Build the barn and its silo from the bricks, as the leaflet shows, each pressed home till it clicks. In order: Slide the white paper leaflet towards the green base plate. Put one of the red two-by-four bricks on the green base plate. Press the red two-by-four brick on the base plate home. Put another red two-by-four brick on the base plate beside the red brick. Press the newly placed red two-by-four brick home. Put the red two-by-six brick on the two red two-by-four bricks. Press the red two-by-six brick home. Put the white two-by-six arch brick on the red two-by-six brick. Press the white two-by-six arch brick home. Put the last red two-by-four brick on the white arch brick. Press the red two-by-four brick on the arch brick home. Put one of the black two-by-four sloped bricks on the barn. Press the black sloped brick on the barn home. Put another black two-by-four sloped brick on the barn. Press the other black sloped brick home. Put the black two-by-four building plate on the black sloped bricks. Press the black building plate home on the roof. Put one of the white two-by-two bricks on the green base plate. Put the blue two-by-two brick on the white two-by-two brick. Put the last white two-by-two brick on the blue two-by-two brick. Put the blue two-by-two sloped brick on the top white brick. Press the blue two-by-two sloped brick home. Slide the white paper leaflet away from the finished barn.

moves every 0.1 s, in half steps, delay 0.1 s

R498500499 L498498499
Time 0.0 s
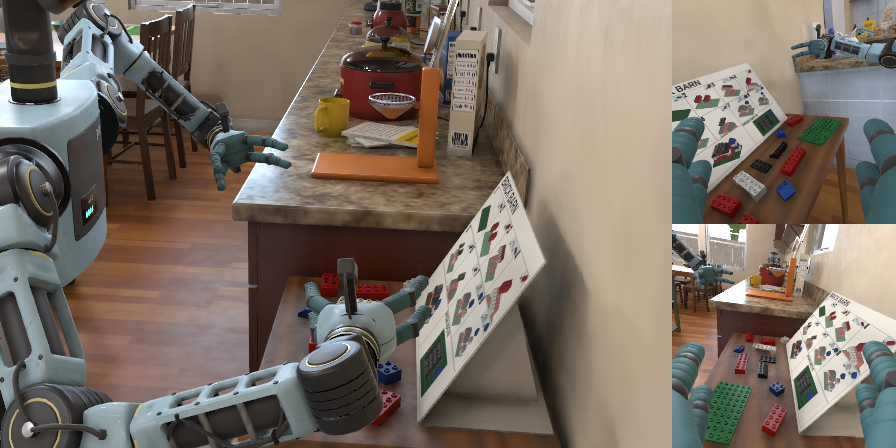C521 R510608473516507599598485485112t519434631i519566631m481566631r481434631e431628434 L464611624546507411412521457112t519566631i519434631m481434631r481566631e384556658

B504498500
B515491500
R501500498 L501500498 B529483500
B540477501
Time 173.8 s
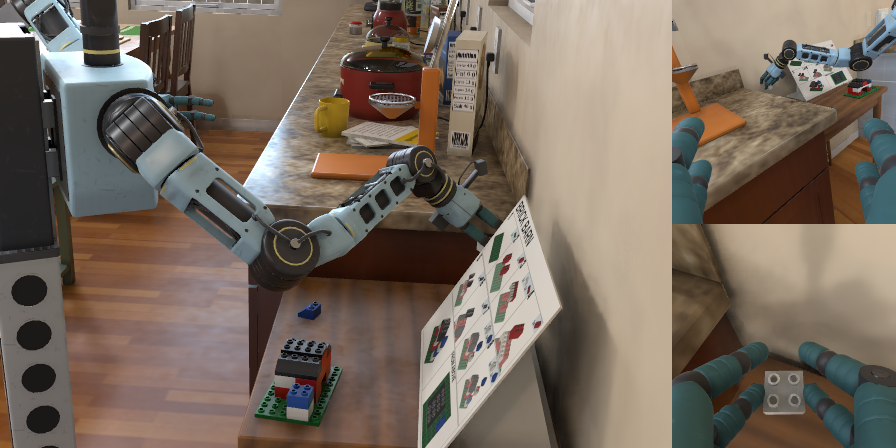C521 R572637605572564526534500406021t518481631i519518631m481521632r481479632e480624539 L420611711575507434434521428112t519566631i519434631m481434631r481566631e343550713

R417496396499468502500m500486495r500514495
R414498397499468502500e428458357
R414498397499470502500m500485495r500515495e423434357
R414500397499470502500e415416364
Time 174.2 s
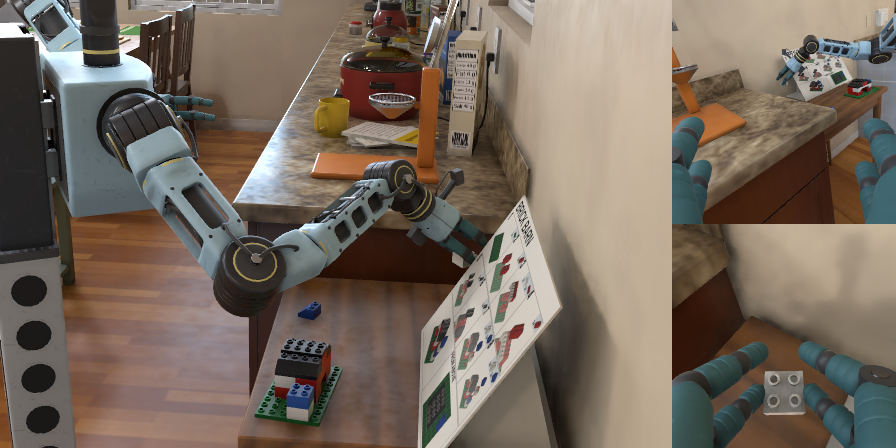C521 R558636588567564538549500413021t518481631i519518631m481521632r481479631e468620515 L420611711575507434434521428112t519566631i519434631m481434631r481566631e343550713

R413500401500468503500m500485495r500516495e407414383
R413500404500468503500m500484494e394446414
R414500407499468502500r500517494
R414502399499470502500m500483494
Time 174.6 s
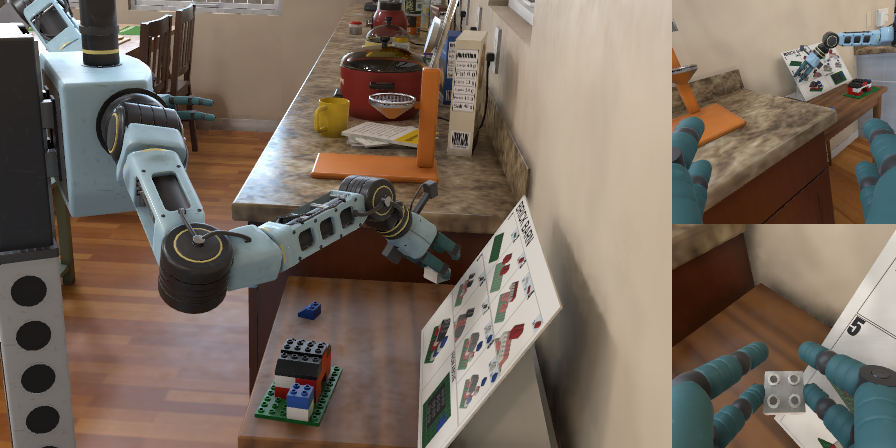C521 R544637572559564549564501423021t518481631i519518631m481521632r481479631e451611499 L420611711575507434434521428112t519566631i519434631m481434631r481566631e343550713

R415504395498470499500r500518494
R415508392500470500500m500482494
R415510392499470502500r500519494
R414510394499470502500m500481493r500519493
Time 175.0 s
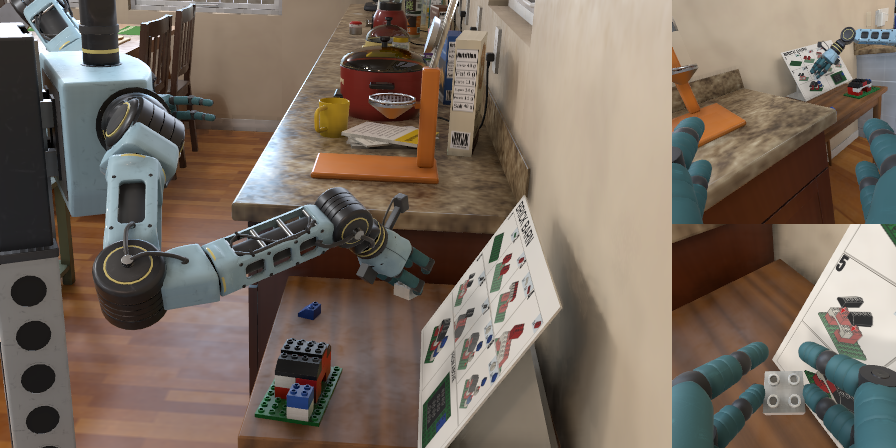C521 R529637555550564558576500435021t518481631i519518631m481521632r481479631e431617499 L420611711575507434434521428112t519566631i519434631m481434631r481566631e343550713

R415510395499470502500r500520493
R414512397499470502500
R414512397499470502500m500480493r500521493
R414514397499470502500
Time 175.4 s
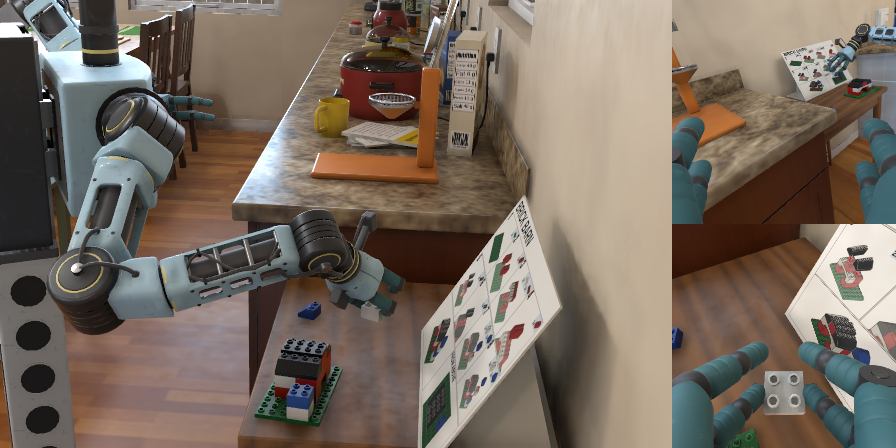C521 R515639539540564565586499448021t518481631i519518631m481521632r481479632e419620502 L420611711575507434434521428112t519566631i519434631m481434631r481566631e343550713

R415516395500470503500m500479492r500522492
R415516395500470503500
R417518399500470503500m500478492e477482494
R420522404499472502500r500523492e482480490
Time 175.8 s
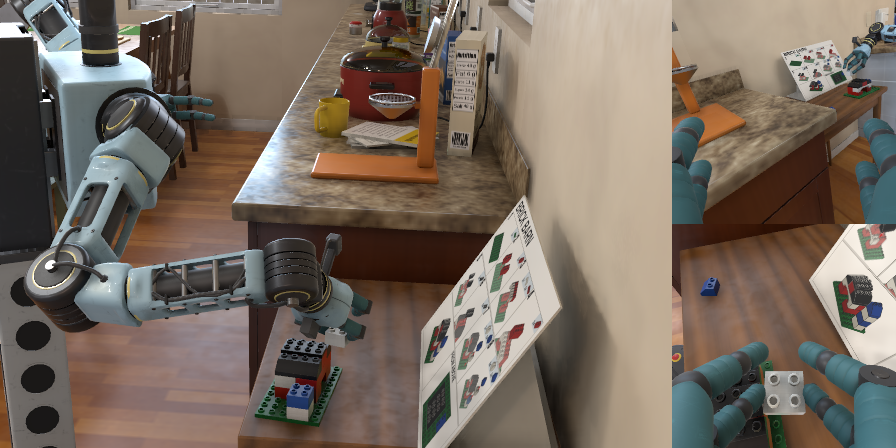C521 R501641522528564571593500463021t518481631i519518631m481521632r481479632e413619502 L420611711575507434434521428112t519566631i519434631m481434631r481566631e343550713

R432528419499476502500m500478491r500523491e489482491
R450536438500482500500m500477491r500524491
R469540462500488503500
R484538482m500476491r500524490
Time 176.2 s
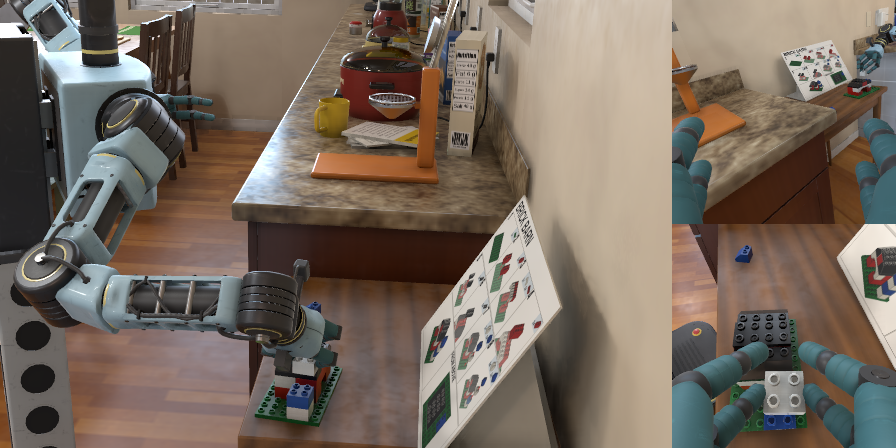C521 R492646511520564574597500474021t518481631i519518631m481521632r481479632e411617502 L420611711575507434434521428112t519566631i519434631m481434631r481566631e343550713

R494526492499498502500r500525490
R497514497m500475490
R498506499
Rr500526489
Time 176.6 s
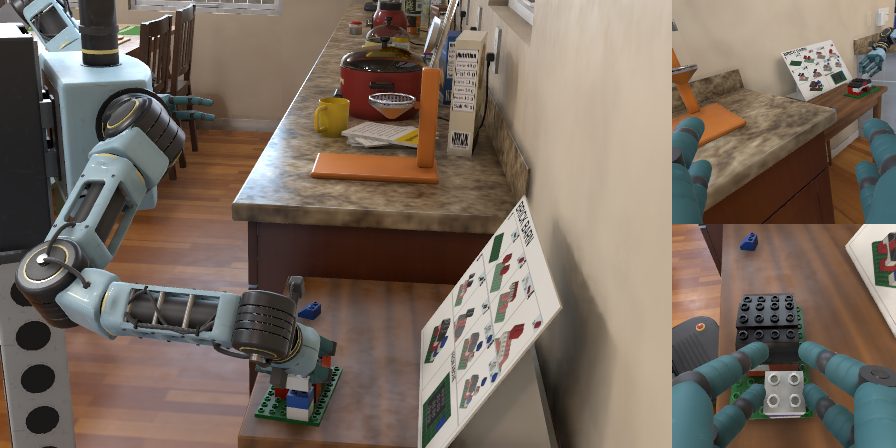C521 R491650510519564574597500475021t518481631i519518631m481521632r481479632e412617502 L420611711575507434434521428112t519566631i519434631m481434631r481566631e343550713

Rm500474490
Rm500474489
Rr500527489
Rm500473489r500527488
hold
R502500501m500472488r500528488
hold
Rr500529487
Rm500471488
hold
Rm500471487
Rm500470487r500530486
R500502500500496500500
R500504500500494500500m500470486
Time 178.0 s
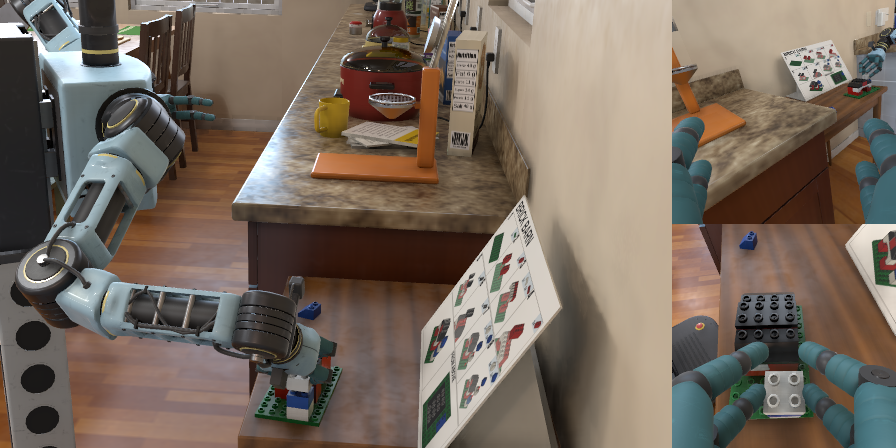C521 R491650510519565574597500475021t518481631i519518631m481521632r481479632e412617502 L420611711575507434434521428112t519566631i519434631m481434631r481566631e343550713

R500506500m500469486r500531485
R500508500
R500510500
R499510502m500468485r500532485
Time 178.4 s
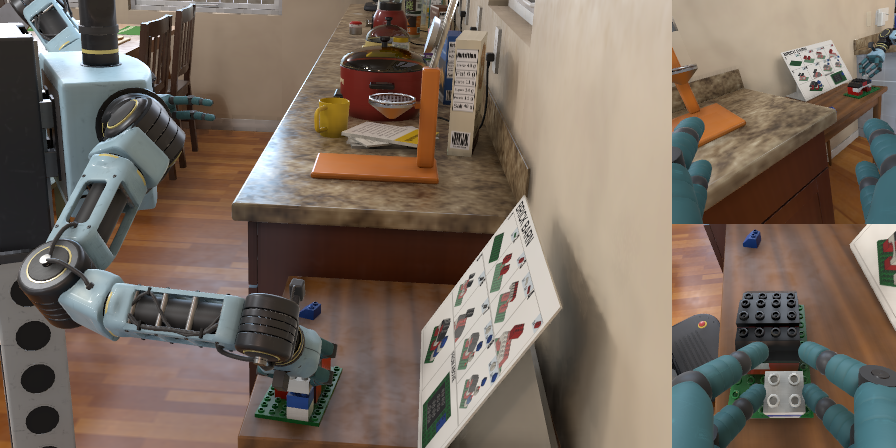C521 R491651510517565574598500478021t518481631i519518631m481521632r481479632e413617502 L420611711575507434434521428112t519566631i519434631m481434631r481566631e343550713

R499510502r500532484
R500510503
R500516503m500467484r500533484
R500520503
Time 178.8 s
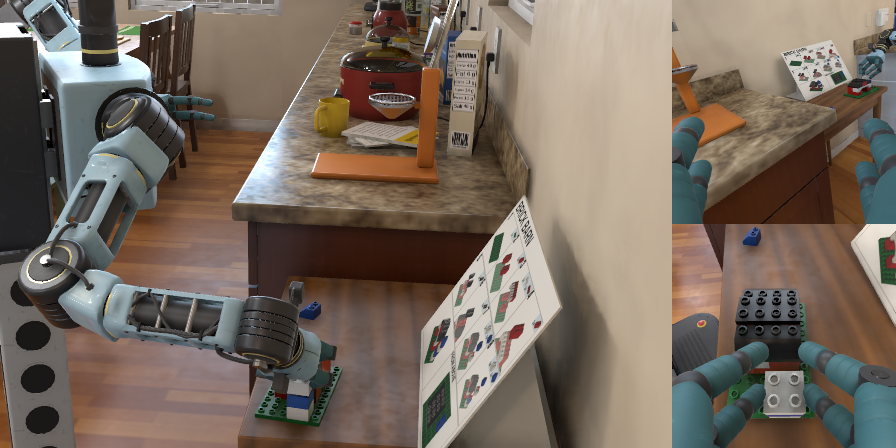C521 R491652510517565574598500478021t518481631i519518631m481521632r481480631e413618502 L420611711575507434434521428112t519566631i519434631m481434631r481566631e343550713

hold
Rt500494500i500506500m500472486r500528486
R502506501t500488500i500512500m500478489r500521489
R502498501m500480489r500519489
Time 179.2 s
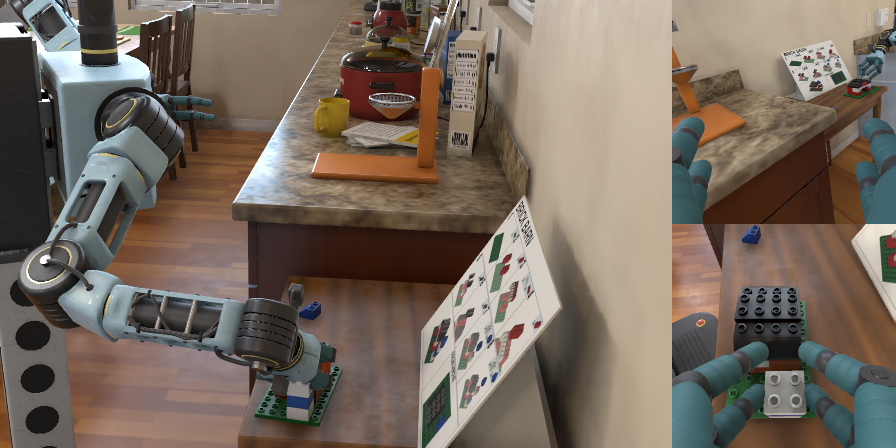C521 R491653510517565574598499478026t518478631i519521631m481521631r481480631e413618502 L420611711575507434434521428112t519566631i519434631m481434631r481566631e343550713

Rm500481491r500517491
R501496498m500483492r500516492
Rm500485493r500514493
Rm500487494r500513494
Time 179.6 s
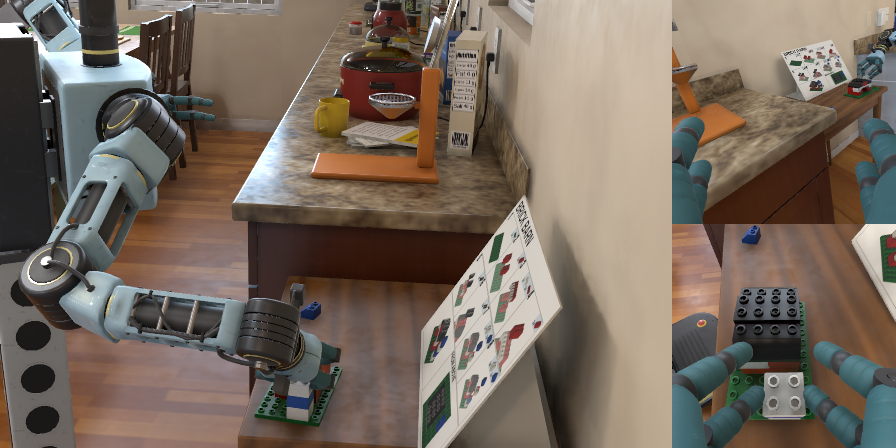C521 R491652510517565574598500478045t518469631i519530631m481521629r481479629e413618502 L420611711575507434434521428112t519566631i519434631m481434631r481566631e343550713

Rm500488495r500512495
Rm500490497r500510497
Rm500492498r500509498
Rm500493498r500507498
Rm500495499r500506499
R499500502m500496500r500504500
Rm500498500r500503500
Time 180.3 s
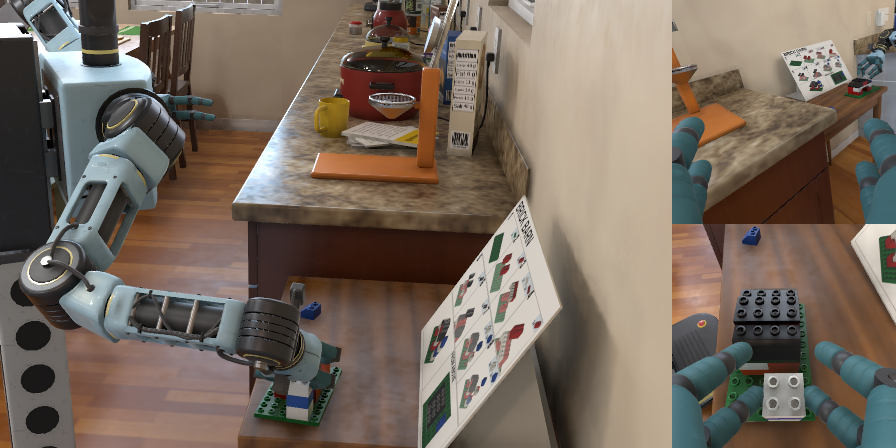C521 R491652510517565574598500478045t518469631i519530631m481522629r481478629e413618502 L420611711575507434434521428112t519566631i519434631m481434631r481566631e343550713

Rm500499500r500501500
Rm500501501r500500501
Rm500502501r500498501
Rm500503501r500497501
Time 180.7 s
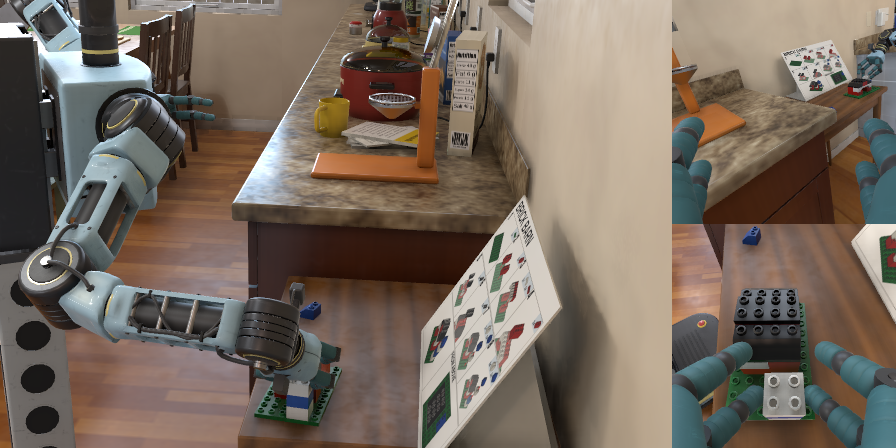C521 R491652511517565574598500478045t518469631i519530631m481523630r481477630e413618502 L420611711575507434434521428112t519566631i519434631m481434631r481566631e343550713

Rm500505501r500495501
Rm500506501r500494501
hold
R500494500
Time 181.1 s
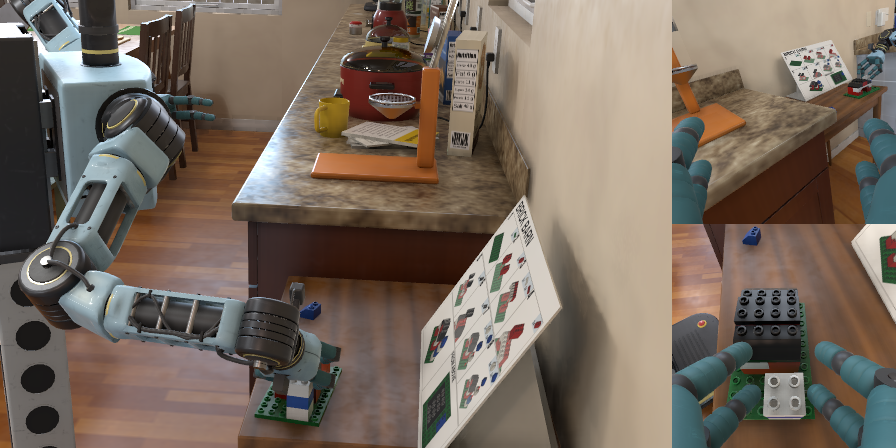C521 R491652511517565574598500478045t518469631i519530631m481528631r481472631e413618502 L420611711575507434434521428112t519566631i519434631m481434631r481566631e343550713

R500484500m500502500r500498500
R500466500
R500444500
R500426500
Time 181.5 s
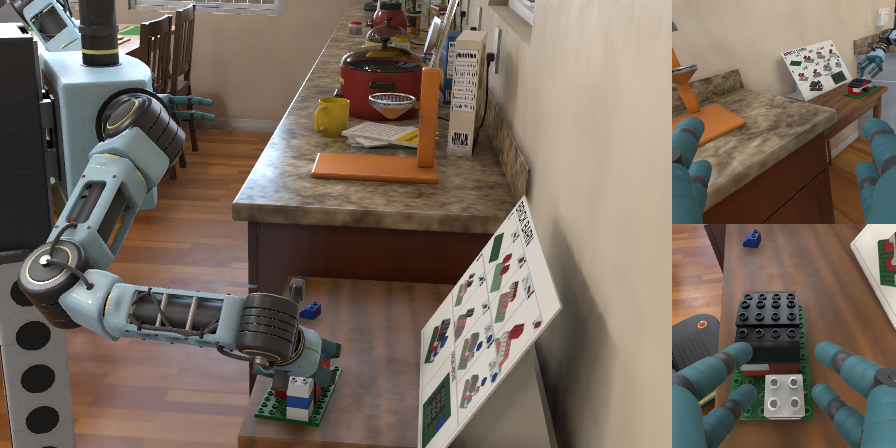C521 R491649510517565574597500478045t518469631i519530631m481530631r481470631e412617501 L420611711575507434434521428112t519566631i519434631m481434631r481566631e343550713

R500416500
R499422502e504478485
R499438502
R500460503
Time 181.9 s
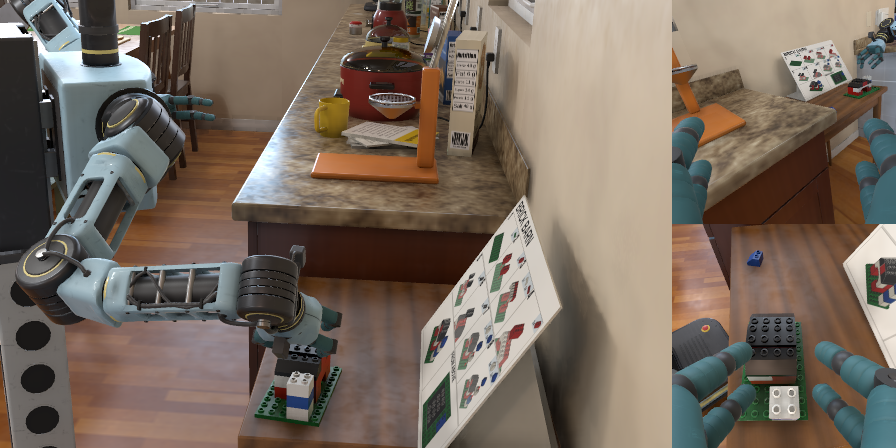C521 R491636510517565574597500478045t518469631i519530631m481531631r481469631e413614499 L420611711575507434434521428112t519566631i519434631m481434631r481566631e343550713

hold
R500492500
hold
hold
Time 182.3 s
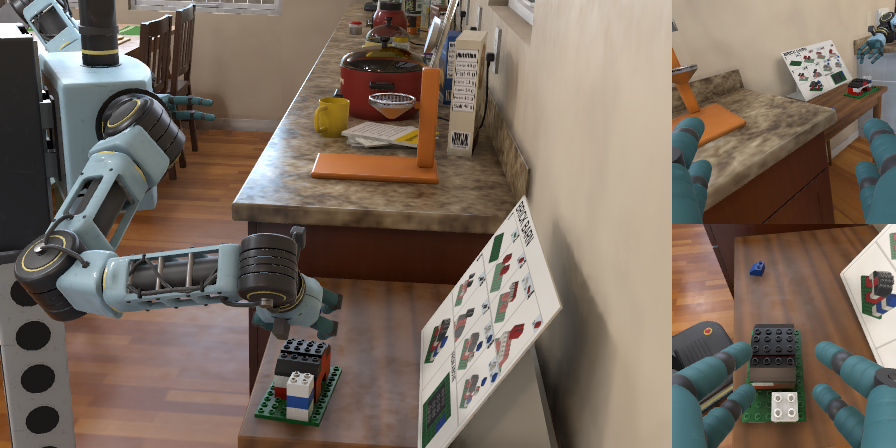C521 R491632511517565574598500478045t518469631i519530631m481531631r481469631e413613499 L420611711575507434434521428112t519566631i519434631m481434631r481566631e343550713

hold
B497503500
B489510500
B477521500
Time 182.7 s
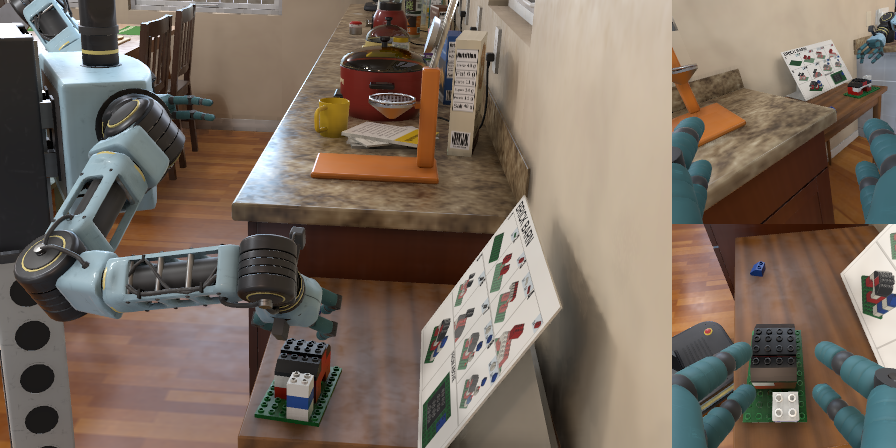C521 R490633511517565575598501478045t518469631i519530631m481531631r481469631e411613500 L419611711575507434434521428112t519566631i519434631m481434631r481566631e340550713

B467530500
B460536500
B458538500
B461536501
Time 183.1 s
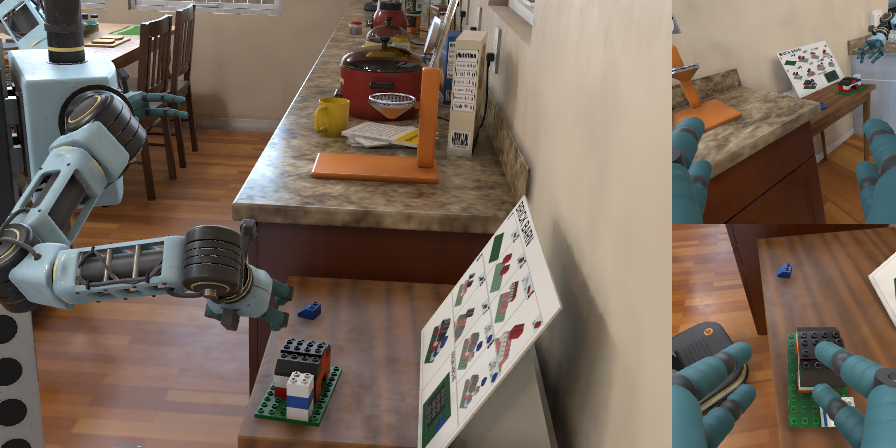C521 R468632518517565574598500478045t518469631i519530631m481531631r481469631e391613506 L398611718575507434434521428112t519566631i519434631m481434631r481566631e321550720

B468530501
B477521500
B489510500
hold
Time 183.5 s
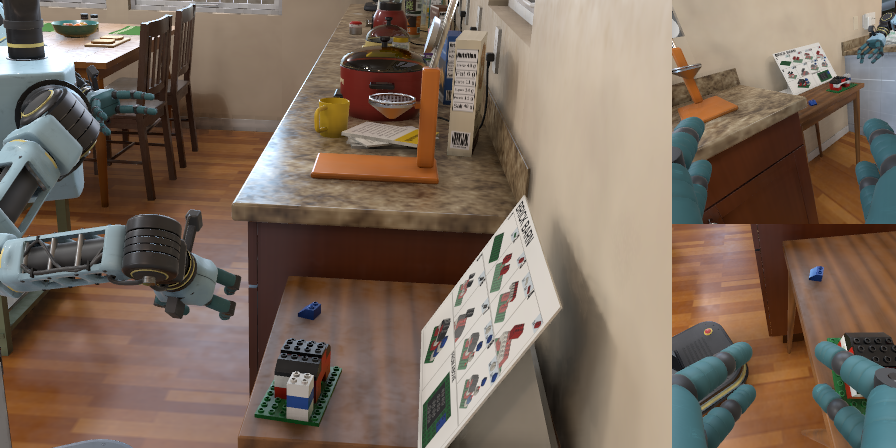C521 R454632523517565574598499478045t518469631i519530631m481531631r481469631e378613511 L384611723575506434434521428112t519566631i519434631m481434631r481566631e307550725

hold
hold
hold
hold
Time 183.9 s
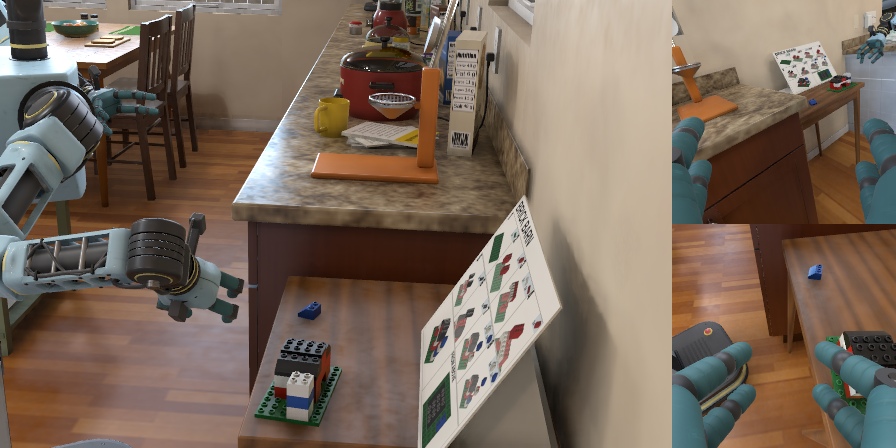C521 R456632523517565574598500478045t518469631i519530631m481531631r481469631e378613511 L385611723575507434434521428112t519566631i519434631m481434631r481566631e308550724

hold
hold
hold
R505500507500504500500
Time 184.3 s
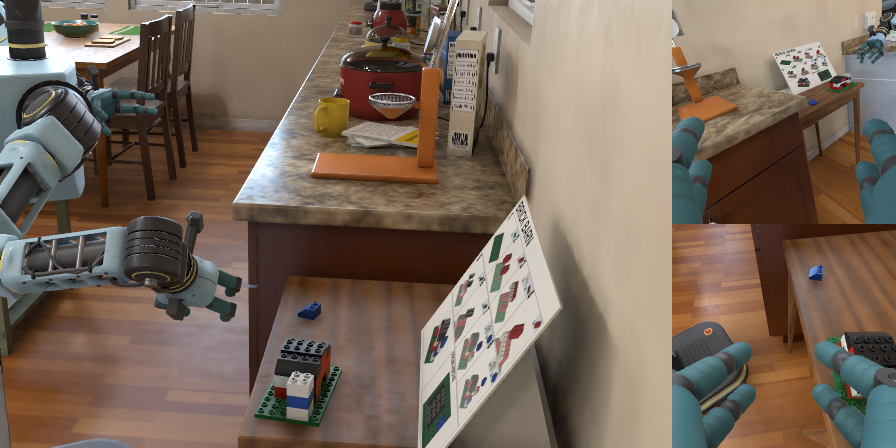C521 R456632523517565574598500478045t518469631i519530631m481531631r481469631e378613511 L385611723575507434434521428112t519566631i519434631m481434631r481566631e308550724

R510500516500510500500
R520504532500520500500
R532506546500530500500
R542506560501538498500e483540530
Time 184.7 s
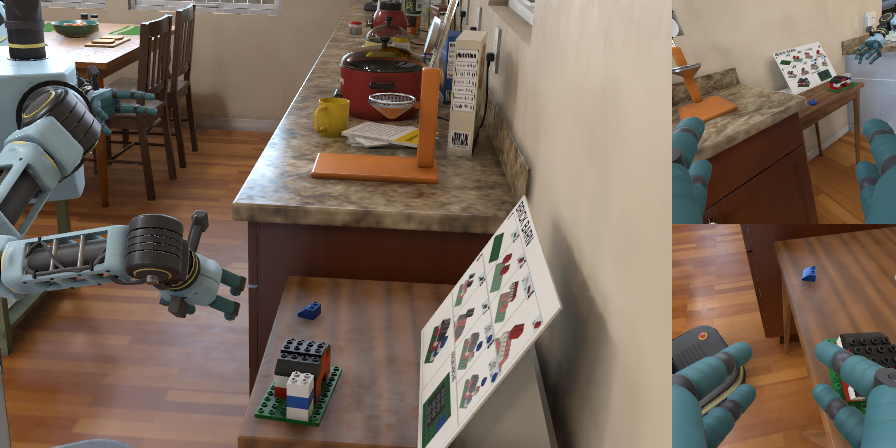C521 R459633527523565572595500469045t518469631i519530631m481531631r481469631e377615512 L385611723575507434434521428112t519566631i519434631m481434631r481566631e308550724

R548508568501544498500e485548537
R552508573501548498500e485546537
R553508577500550500500
R553512577501550498500
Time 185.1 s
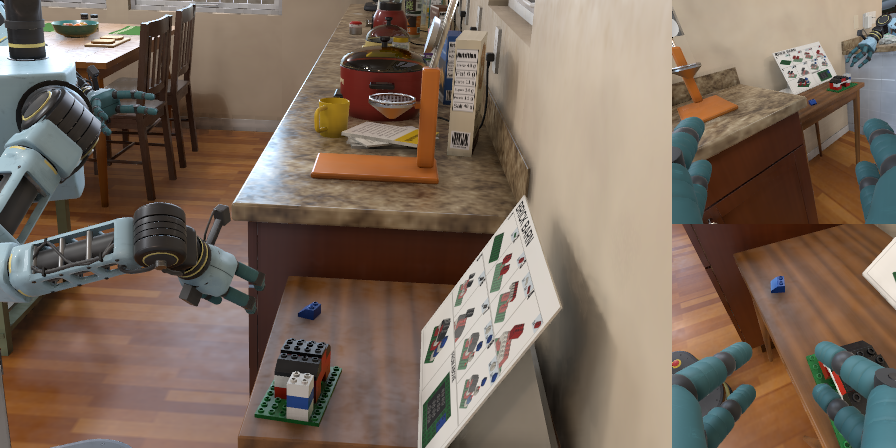C521 R468635538541565564584501446045t518469631i519530631m481531631r481469631e374621518 L385611723575507434434521428112t519566631i519434631m481434631r481566631e308550724

R552518576501548498500
R552528573501548498500
R550536572500546497500
R549544573500546497500
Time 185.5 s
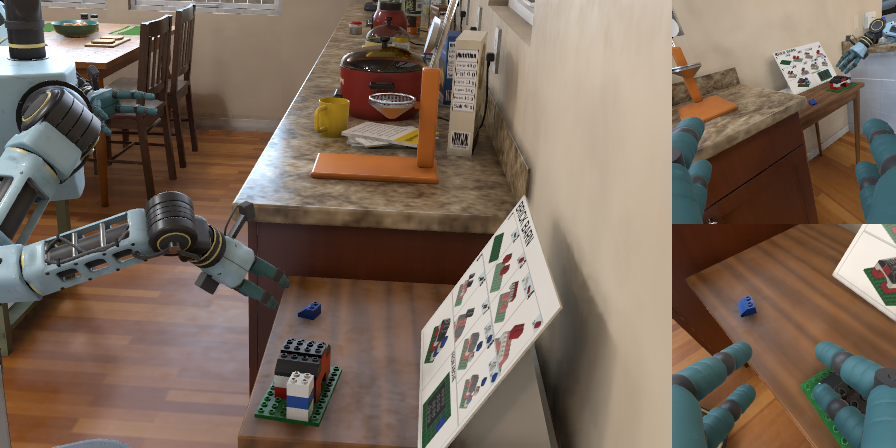C521 R477639550556566551567501425045t518469631i519530631m481531631r481469631e373625521 L385611723575507434434521428112t519566631i519434631m481434631r481566631e308550724

R549548573500546497500
R546548573501544498500
R543546571501544498500
R537538569501546498500
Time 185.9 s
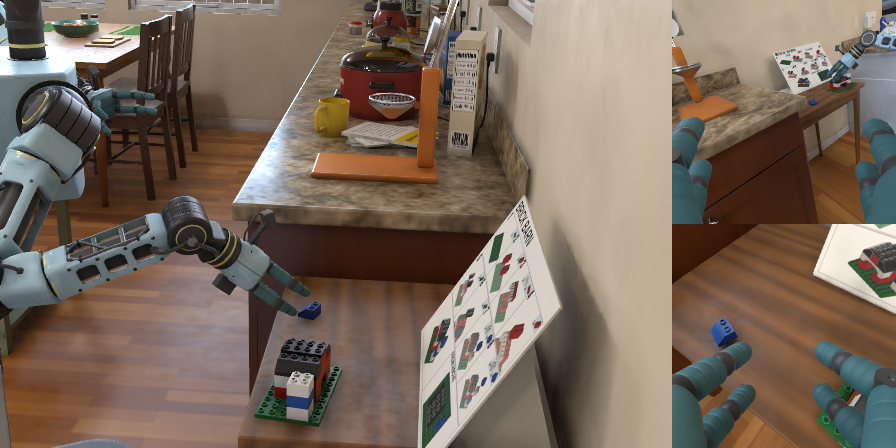C521 R485647561567565535546500411045t518469631i519530631m481531631r481469631e376630525 L385611723575507434434521428112t519566631i519434631m481434631r481566631e308550724

R529530565500548497500
R522518562500548497500
R515510558500548497500
R510506557501548498500
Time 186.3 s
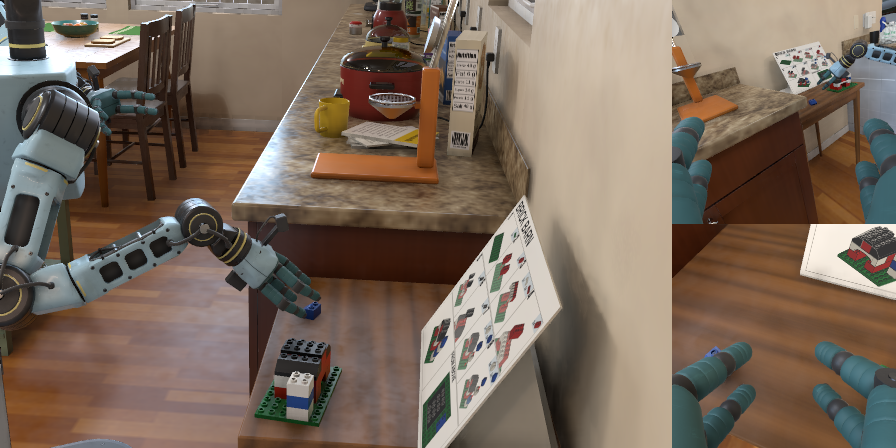C521 R490651571575565515520500402045t518469631i519530631m481531631r481469631e381641537 L385611723575507434434521428112t519566631i519434631m481434631r481566631e308550724

R507504555501548498500
R507504555500550500500
R507504555500550500500e536534601
R507502555500550500500
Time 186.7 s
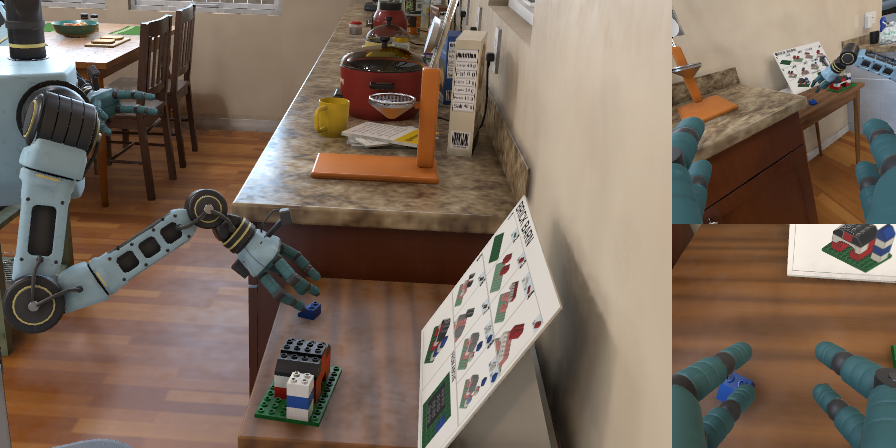C521 R491652580576565494492500400045t518469631i519530631m481531631r481469631e386648554 L385611723575507434434521428112t519566631i519434631m481434631r481566631e308550724

R508504553500548500500
R506504549498544499500
R505502545498540499500
R503500534498530499500
